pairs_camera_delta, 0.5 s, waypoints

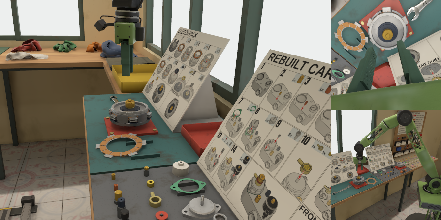R -106 -102 845, -4 95 32, 5 -32 95, 40. Base. Camera 1154, 4 -94 -33

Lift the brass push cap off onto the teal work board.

position x=+2 y=+88 z=+33 rotation rx=+0.3 ry=+0.7 rz=+0.3 | base forward=+0 left=+0 turn_left=+0.0
